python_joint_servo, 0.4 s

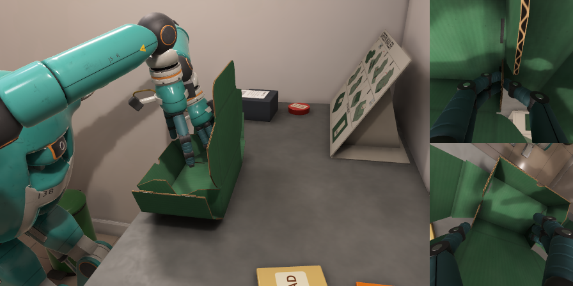R joints 138 51 -77 80 110 -94 -61, 562 -52 996, 6 11 -99, -53 85 7, 108, tips 0 -63 145, 12 62 147, -12 62 147. L joints 139 63 -97 106 86 -72 -14, 593 120 897, 42 2 -91, -3 100 0, 0, tips 0 8 144, 12 -6 147, -12 -6 146. Torso joints 330. Base. Camera 829 -660 1321, -28 85 -44, 96 28 -7
right.servo_j([2.406, 0.896, -1.350, 1.395, 1.917, -1.649, -1.058])
right.gripper.move(0.108)
right.move_thumb(0.000, -0.063, 0.145)
right.move_index(0.012, 0.062, 0.147)
right.move_middle(-0.012, 0.062, 0.147)
left.servo_j([2.419, 1.096, -1.688, 1.845, 1.495, -1.259, -0.242])
left.gripper.move(0.000)
left.move_thumb(0.000, 0.008, 0.144)
left.move_index(0.012, -0.006, 0.147)
left.move_middle(-0.012, -0.006, 0.146)
torso.move(0.330)
base.move(0.000, 0.000, 0.000)

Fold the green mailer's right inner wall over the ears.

right.servo_j([2.485, 1.051, -1.397, 1.517, 1.955, -1.648, -0.308])
right.gripper.move(0.109)
right.move_thumb(0.000, -0.064, 0.145)
right.move_middle(-0.012, 0.063, 0.147)
left.servo_j([2.413, 1.092, -1.692, 1.837, 1.497, -1.259, -0.247])
left.move_thumb(0.000, -0.002, 0.140)
left.move_index(0.012, 0.008, 0.139)
left.move_middle(-0.012, 0.003, 0.142)
torso.move(0.329)
